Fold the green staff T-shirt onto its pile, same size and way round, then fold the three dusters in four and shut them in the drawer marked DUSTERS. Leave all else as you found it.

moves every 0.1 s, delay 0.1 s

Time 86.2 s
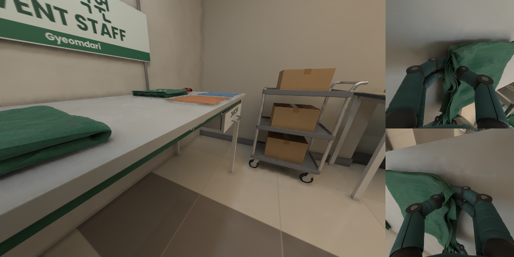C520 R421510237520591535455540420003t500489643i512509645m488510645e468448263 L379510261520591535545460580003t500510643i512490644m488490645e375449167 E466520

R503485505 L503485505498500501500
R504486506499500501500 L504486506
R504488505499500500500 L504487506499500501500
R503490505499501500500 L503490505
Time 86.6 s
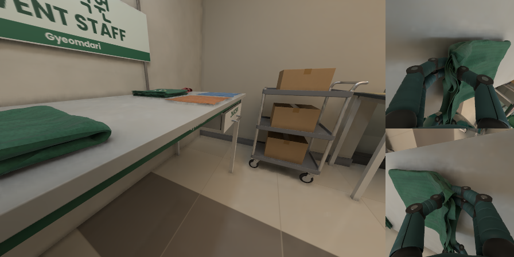C520 R422504239519592534455538420003t500489643i512509645m488510645e469445267 L381504263519593533546462580003t500510643i512490644m488490645e375448169 E466520

R502493504 L502494504
L501497502
hold
R500500500
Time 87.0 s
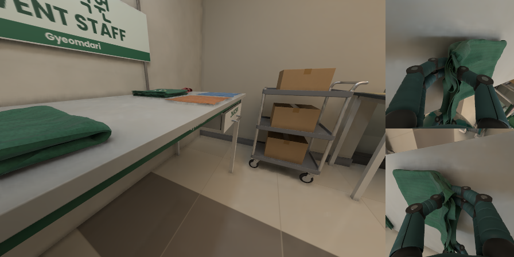C520 R423502240519593533454538420003t500489643i512509645m488510645e469444269 L381502264518593533546462580003t500510643i512490644m488490645e374448170 E466520

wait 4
R500499500 L500499500
R500494500e498510505 L500494500e499501500
R500486500e496517506 L500484500e498500500
R500480500e498509502 L500478500e498497500
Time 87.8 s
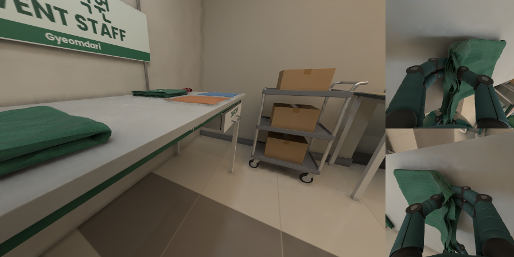C520 R423500240519593533454538420003t500489643i512509645m488510645e469447270 L381500264518593533546462580003t500510643i512490644m488490645e374448170 E466520

R501478500501500500500e500495499 L500477500e497497501
R501482500e502485498 L500482500e497499502
R500491499500500500500 Le497507502
R499499500499500500500
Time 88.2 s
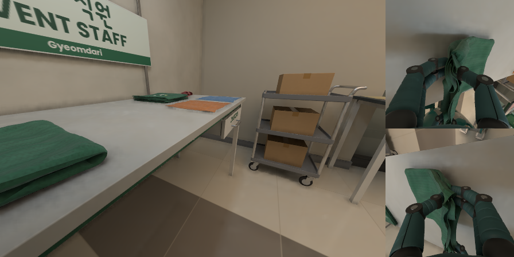C520 R427500249518592533453538420003t500489643i512509645m488510645e473451277 L385500273518593533547462580003t500510643i512490644m488490645e376456180 E466520

L500503500
hold
L500499500500500500500
hold
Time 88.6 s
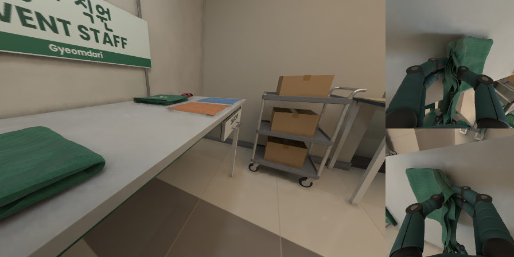C520 R424502247519593532452537420003t500489643i512509645m488510645e471453275 L383502271519593532548462579003t500510643i512490644m488490645e373459179 E466520

hold
L500499500
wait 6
R501498501 L501498502
R503495503 L502495503
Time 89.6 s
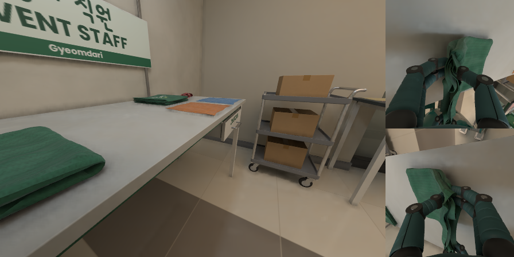C520 R424501247519593532452537420003t500489643i512509645m488510645e471453275 L383501272519593532548462579003t500510643i512490644m488490645e373459179 E466520

R504493506501499501500e503491508 L504493505501500500500
R504492507e504485508 L504492507
R505490508502500501500e505483508 L505490508501499501500e498501505
R505488509502500502500e507480509 L505488510e497501510
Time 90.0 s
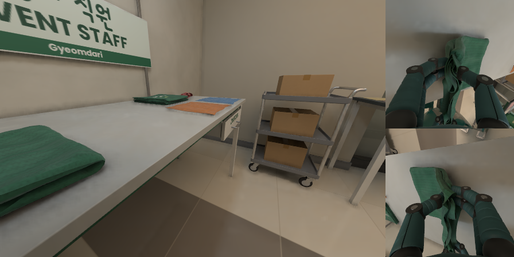C520 R426497250517592534452538421003t500489643i512509645m488510645e473447279 L385497274518592534547462579003t500510643i512490644m488490645e372459182 E466520

R507488510502500502500e508479510 L507488511501500500500e497504513
R507486512502499502500e510478511 L507486512501500500500
R508483513502499502500e512473510 L508483513502499501500
R509483515502499502500e515471511 L509484515502499501500
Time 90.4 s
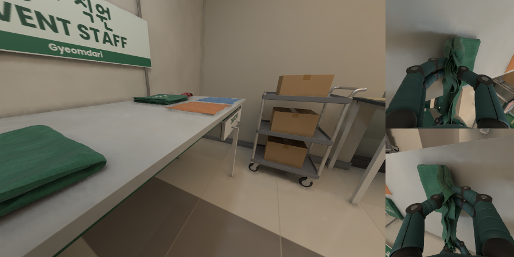C520 R429491255514592537452539421003t500489643i512509645m488510645e477436283 L388491280517592535547461579003t500510643i512490644m488490645e371459188 E466520

R510481516502500502500e516471510 L510482517502500501500
R511480518503500502500e517474511 L511480518503500501500
R511478519504499502500e518478513 L512478519504500501500
R512478520504499502500 L512478520504500500500
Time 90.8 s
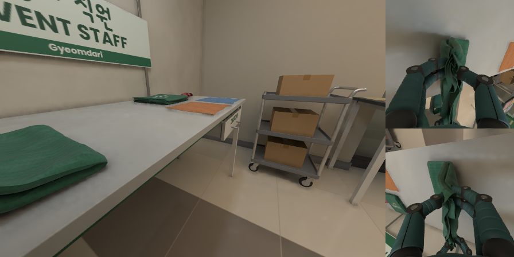C520 R434483263510591541451541423003t500489643i512509645m488510645e484425288 L393483287516591539548458577003t500510643i512490644m488490645e371459197 E466520

R513477521504500502500 L512477521504499500500
R513478521505500502500 L512478522504499500500
R512478521505499502500 L513478521504500500500
R513479522504499502500 L513479521504500500500
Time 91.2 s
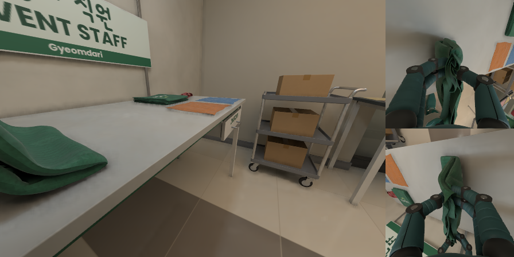C520 R439473272507588547451544425003t500489643i512509645m488510645e491419294 L398473297516588544547454575003t500510643i512490644m488490645e373457207 E466520

R513479522504499501500 L513480522505499500500
R513480523505499501500 L514481523505498499500
R514481523505499500500e520488511 L515482524505498499500
R514482523505498500500e523483508 L515482525504498499500
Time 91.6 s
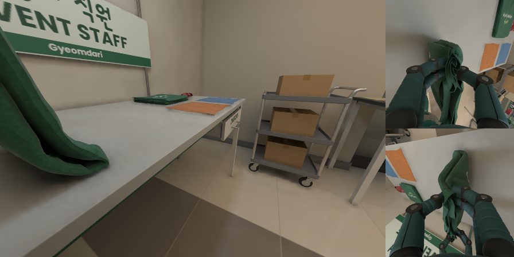C520 R445464282505585553451548427003t500489643i512509645m488510645e500414300 L404465307516585551545448573003t500510643i512490644m488490645e376455217 E466520

R515483524505498499500e525480505 L515483525504498499500
R515483524505498499500e524485507 L514483523505498498500
R514484525505498499500e522491510 L511484519505498498500
R514484525505498499500 L509483514505497499500
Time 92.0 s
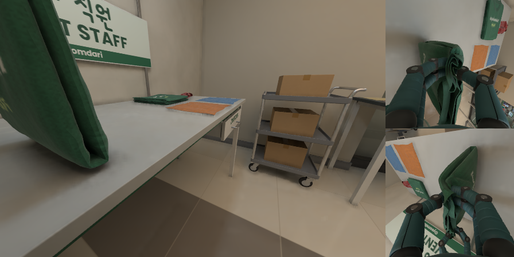C520 R452457293504581558454553429003t500489643i512509645m488510645e510408303 L410458317516581556542443571003t500510643i512490644m488490644e379452226 E466520

R514483525505494499500 L506483508505493499500
R514483525505489498500 L505484504505489498500
R514483525505487496500 L505483502505486497500
R513484526505486496500 L505483502505486497500
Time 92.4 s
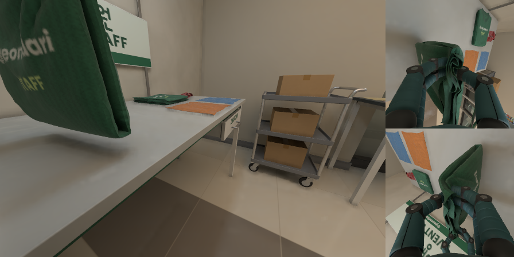C520 R458450304498577564466560427003t500489643i512509645m488509645e521407309 L412450320509577563530437572003t500510643i512490644m488490644e381448228 E466520

R511485525505486496500 L505485500504486497500
R510487522505487496500 L505487499504486497500
R507488519505487497500m500484493 L504488496504486498500i500515494
R505488517505487497500e523500507 L503489493504485498500
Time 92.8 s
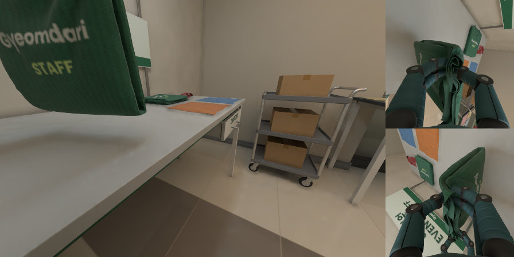C520 R462444314488573568485566427003t500489643i512509645m488509645e531408314 L414444319498573569512432572003t500510643i512491644m488490644e382445228 E466520

R503489516504486496500 L503489491503485498500
R502490515504486496500 L503490489503486498500t500480489
R500492515504486497500 L503492488503486499500
R500494514504487497500 L503494487503485499500
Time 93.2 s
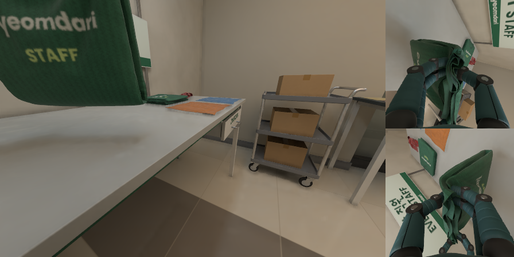C520 R462440320477570568503571429003t500489643i512509645m488509645e540409317 L415440315484569570495428569003t500510643i512491644m488490644e383441227 E466520

R499495513504487497500e512510510 L504495488502486498500i500515493
R498496512503488497500 L504496490502487498500m500516493
R498498511503489497500 L504498492501488498500
R498498510503489497500 L505498492501489498500e505487500
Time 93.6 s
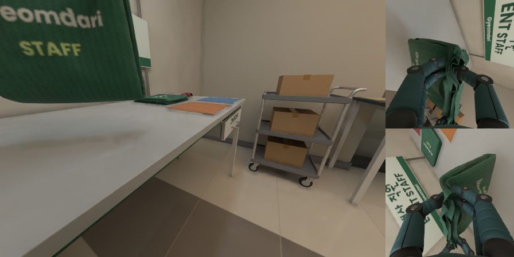C520 R461438326468568567519573435003t500489643i512509645m488509645e545413321 L416438310472568568479427565002t500510643i512491644m488490645e385437229 E466520

R498498509502490497500 L505498492501489499500e505485498
R498498508502492498500 L504498492501490499500e505486498
R497500507502493498500 L504499494501492499500e505488499
R497500507502493498500 L504499495501493499500e505489499
